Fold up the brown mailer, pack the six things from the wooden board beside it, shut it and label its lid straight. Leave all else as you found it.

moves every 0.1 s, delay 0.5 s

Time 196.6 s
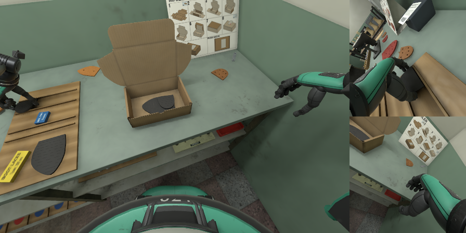C557 R591581316500600500470500596060t515509624i521585626m504584625r487585622l473587609e619493222 L336613339501600493598501522072t515498624i523411625m507411625r490459566l479461560e389555267 E500550

Ll500500498
L499500499r500500497l500500498
L499498499t502480499l500500498
L500495500r500499497l500499498
L500491501
L500486500
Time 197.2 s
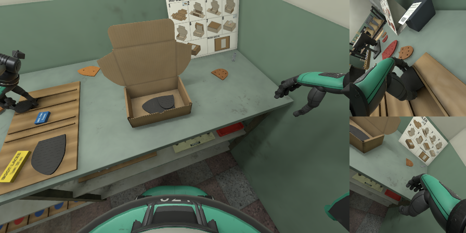C557 R591581316500600500470500596060t515509624i521585626m504584625r487585622l473587609e619493222 L336613339501600494598501522067t514495624i524411625m507415625r490459561l479460555e389555267 E500550

L500480500r500499498l500499498
L500473500
L500467500
L500465500
L500476500
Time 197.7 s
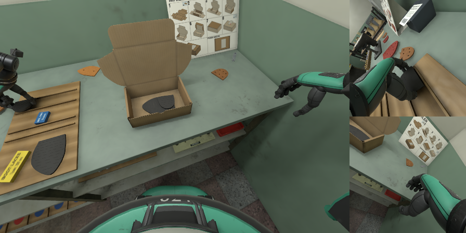C557 R591581316500600500470500596060t515509624i521585626m504584625r487585622l473587609e619493222 L336610339500600493598501522067t515495624i524411625m507415625r490459558l478459553e388554266 E500550

hold
hold
hold
L522495497500507500500e489496482
L545491493501513499500
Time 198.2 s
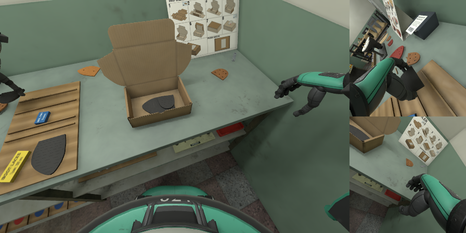C557 R591581316500600500470500596060t515509624i521585626m504584625r487585622l473587609e619493222 L336596339500600494598501522067t515495624i524411625m507415625r490458556l478458551e386550265 E500550

L556489488500517499500
L556488488500517499500
L556490490500517499500
L556492491500517498500
L555495491500517498500
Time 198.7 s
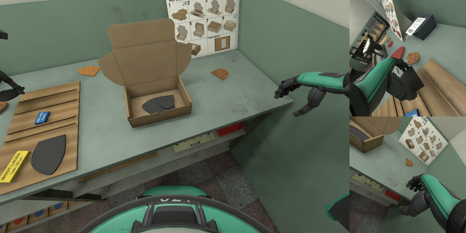C557 R591581316500600500470500596060t515509624i521585626m504584625r487585622l473587609e619492221 L345594338500600494599501513067t515495624i524411625m507415625r490458556l478458551e382548259 E500550

L555497490500517499500
L556499490500517499500
L556500490500518499500
L556500490500518498500
L557500490500518498500e502503504
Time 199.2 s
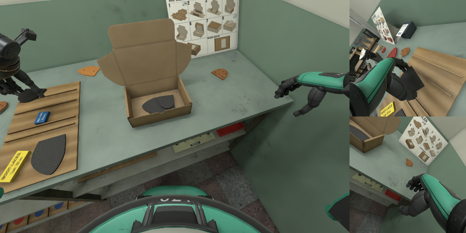C557 R591581316500600500470500596060t515509624i521585626m504584625r487585622l473587609e619492222 L373589334498600496599501483067t515495624i524411625m507415625r490458556l478458551e377544248 E500550

L557500491501517499500e504506509
L556499491501517499500
L555500491500517499500
L555500492500518499500
L555500498501518499500
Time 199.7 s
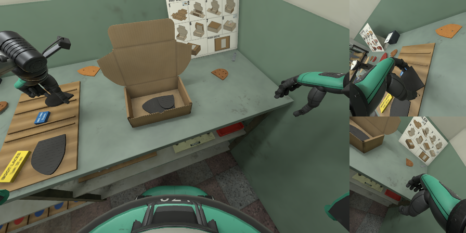C557 R591581316500600500470500596060t515509624i521585626m504584625r487585622l473587609e619492222 L401589329498600497589500454067t515495624i524411625m507415625r490458556l478458551e377545247 E500550

L554499504501517499500
L554499511501517499500
L554499516501517499500
L553499518500517499500e528513532
L553499517501517499500e529509530
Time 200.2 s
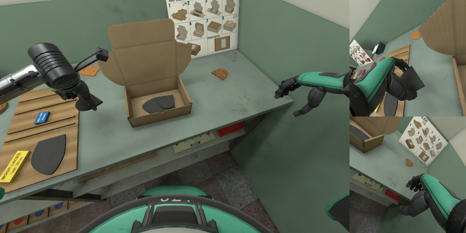C557 R591581316500600500470500596060t515509624i521585626m504584625r487585622l473587609e619492222 L430589325498600499570501429067t515495624i524411625m507415625r490458556l478458551e382553255 E500550

L552500517501518499500e529507528
L550504517501517499500e528508524
L536519514501512499500e520510512
L520537510501506499500e510513499
L506551505e502515490
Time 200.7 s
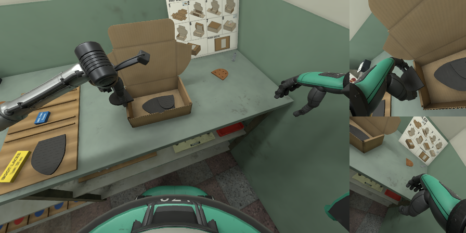C557 R591581316500600500470500596060t515509624i521585626m504584625r487585622l473587609e619492222 L458589333499600500546501411067t515495624i524411625m507415625r490458556l478458551e396562272 E500550

L500552502e499515487
L498541500e498511489
L498526499
L499512500
hold
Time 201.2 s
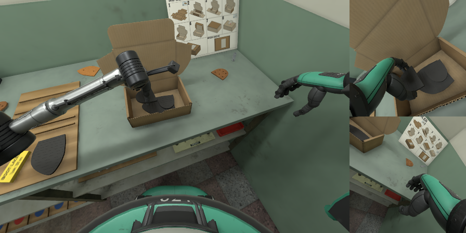C557 R591581316500600500470500596060t515509624i521585626m504584625r487585622l473587609e619492222 L474601339499600501529501404067t515495624i524411625m507415625r490458556l478458551e405567277 E500550

hold
hold
hold
L499500499
hold
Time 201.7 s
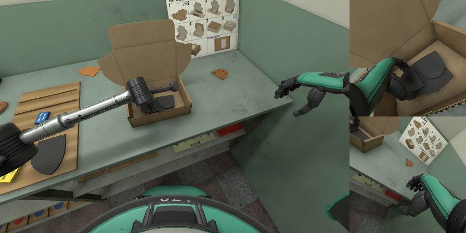C557 R591581316500600500470500596060t515509624i521585626m504584625r487585622l473587609e619492222 L474614340500600502529502404067t515495624i524411625m507415625r490458556l478458551e405571274 E500550

L499500499t503481499m499507500r499499500
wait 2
Lt500490500i499506500m500503499
Lt499500500i501500500m501500500r501500500
Lt499501500i500499500m500499500
Lt499501500i500498500m500498500
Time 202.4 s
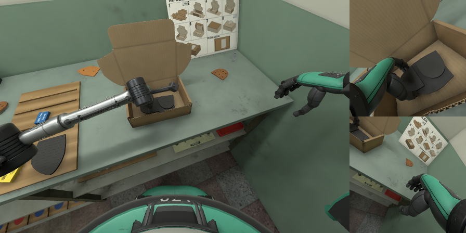C557 R591581316500600500470500596060t515509624i521585626m504584625r487585622l473587609e619493222 L473613339500600502529502404067t516495624i524411625m506415625r490457556l478458551e405571274 E500550

L500501500t500501500i500498500m500497500
Lt500502500i500497500m500496500
Lt500507500i500492500m500488500r500502503l500501503
Li500494500m500485500r500503504
L500500500m500491500r499501506l501502506
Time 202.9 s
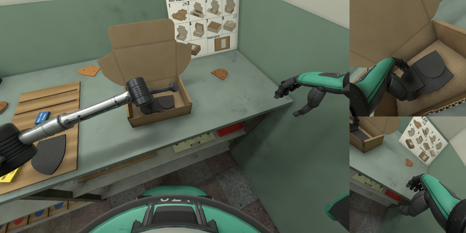C557 R591581316500600500470500596060t515509624i521585626m504584625r487585622l473587609e619493222 L473614339500600502529502404071t515497624i524410625m507414625r491457556l478458551e405571274 E500550

Lm500499500r499501504
Ll500500503
Lr500500502l500500502
Lr500500502l500500502
Lr500500502
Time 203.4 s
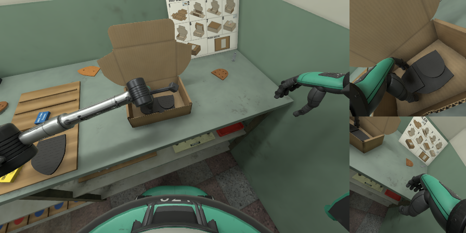C557 R591581316500600500470500596060t515509624i521585626m504584625r487585622l473587609e619492222 L473614339500600502529502404088t515504624i524402625m507400625r491460560l478460554e405571274 E500550

Lr500500502
L500489500
L500470500
L500455500
L500450500
L497453497e497484510
L490457490
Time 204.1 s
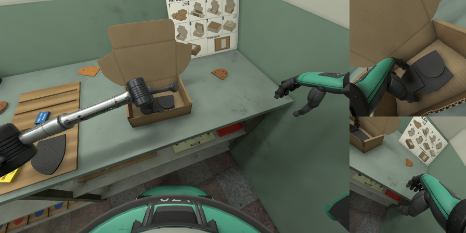C557 R591581316500600500470500596060t515509624i521585626m504584625r487585622l473587609e619492222 L473614339500600502529502404088t515505624i524402625m507402625r490460565l478461559e405571274 E500550

L478468486
L464483485
L454494485
L451497486
L452496486
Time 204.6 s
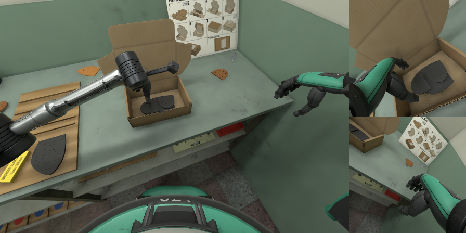C557 R591581316500600500470500596060t515509624i521585626m504584625r487585622l473587609e619492222 L472592338500600502529502404088t515505624i524402625m507402625r490460566l478460559e403564278 E500550

L453496486
L453497486
L452497486
L452496488
L452495490
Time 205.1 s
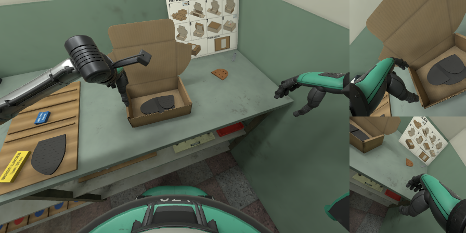C557 R591581316500600500470500596060t515509624i521585626m504584625r487585622l473587609e619493222 L453584331500600502529502404088t515505624i524402625m507402625r490460566l478460559e386556262 E500550

L451495493
L451496496e501453461
L461497498
L480497499
L494499500
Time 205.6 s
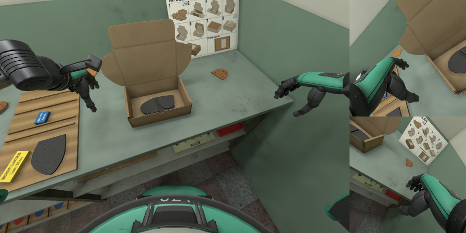C557 R591581316500600500470500596060t515509624i521585626m504584625r487585622l473587609e619493222 L428583324500600502529502404088t515505624i524402625m507402625r490460566l478460559e373531237 E500550

hold
hold
hold
hold
B497505503
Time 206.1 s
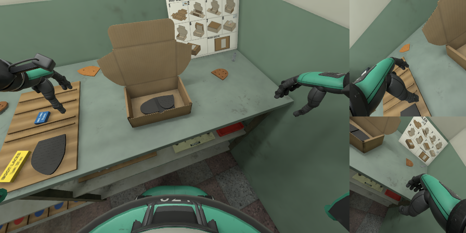C557 R591581316500600500470500596060t515509624i521585626m504584625r487585622l473587609e619492222 L410581322500600502529502404088t515505624i524402625m507402625r490460566l478460559e374517225 E500550

B491513509
B485523516
B480530521
L496500497 B477535525
B475536526
B476535526
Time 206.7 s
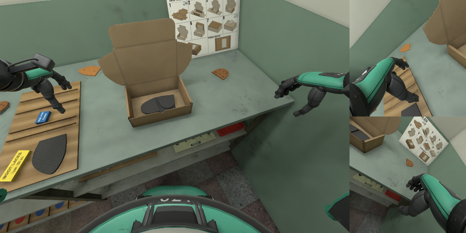C557 R591582315499600500470500596060t515509624i521585626m504584625r487585622l473587609e618492221 L410581322499600502529502404088t515505624i524402625m507402625r490460566l478460559e372517224 E500550

B478532523
B483526519
B488517512
B495508506
hold
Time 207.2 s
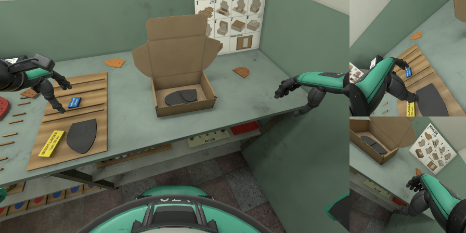C557 R591581316500600500470500596060t515509624i521585626m504584625r487585622l473587609e620492222 L410581322500600502529502404088t515505624i524402625m507402625r490460566l478460559e374517225 E500550

hold
hold
hold
hold
hold
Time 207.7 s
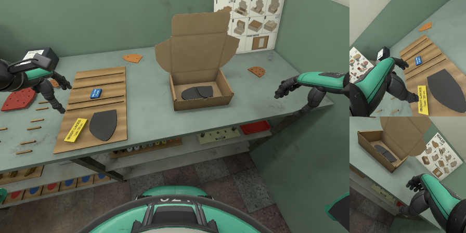C557 R591581316500600500470500596060t515509624i521585626m504584625r487585622l473587609e620492222 L410581322500600502529502404088t515505624i524402625m507402625r490460566l478460559e374517225 E500550

hold
hold
hold
hold
L502502502500508500500
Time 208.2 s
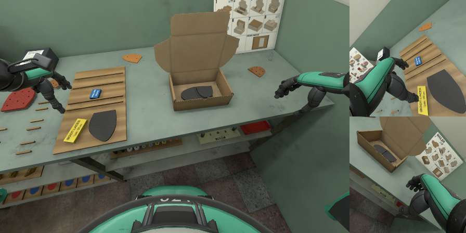C557 R591581316500600500470500596060t515509624i521585626m504584625r487585622l473587609e620492222 L410581322500600502529502404088t515505624i524402625m507402625r490460566l478460559e374517225 E500550

L505504505500515500500
L506505506500519500500
L506504506500519500500
L505504506500519500500
L505504505500520499500
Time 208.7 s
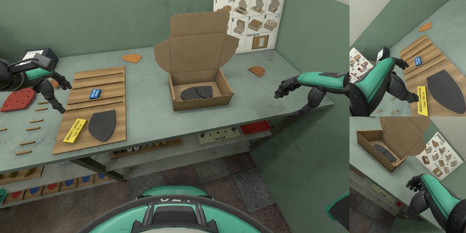C557 R591581316500600500470500596060t515509624i521585626m504584625r487585622l473587609e619492222 L411581323499600502525502403088t515505624i524402625m507402625r490460566l478460559e374517225 E500550

L505505505500520499500
L506505506500519500500
L506505506500519500500
L506504506500519500500
L506505506500520500500
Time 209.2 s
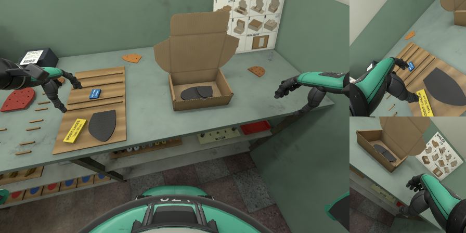C557 R591581316500600500470500596060t515509624i521585626m504584625r487585622l473587609e619492222 L413584326500600501491501400088t515505624i524402625m507402625r490460566l478460559e374518226 E500550

L506505506500520500500
L505505505500520500500
L505504506500519500500
L505504506500519500500
L506504506500519500500
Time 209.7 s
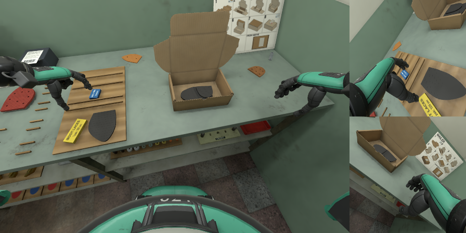C557 R591581316500600500470500596060t515509624i521585626m504584625r487585622l473587609e619492222 L416586329500600501458501409088t515505624i524402625m507402625r490460566l478460559e373523230 E500550

L506505505500519500500
L505505506500519500500
L505505506500520500500
L506505506500520500500
L506504506500519500500
